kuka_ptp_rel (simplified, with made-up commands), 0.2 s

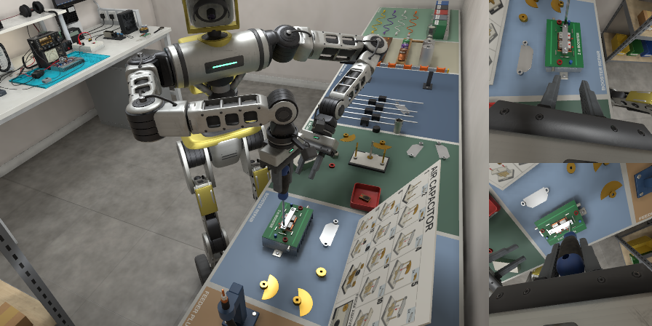R joints 92 10 -88 80 -89 93 -139, 464 10 216, 0 0 -100, 48 -88 0, 33. L joints 53 75 -85 134 -123 30 7, 345 143 112, 36 -61 -71, -86 -52 0, 34. Torso joints 446. Base. Camera 1045 -276 772, -76 25 -60, 37 93 -7

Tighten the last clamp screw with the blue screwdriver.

R: PTP_REL {A1 -0.47, A2 0.18, A3 -0.15, A4 0.19, A5 -0.35, A6 -0.32, A7 -12.01}
R: GRIP(22.8)
L: PTP_REL {A1 0.01, A2 -0.02, A3 -0.01, A4 -0.05, A5 0.06, A6 -0.01, A7 -0.05}
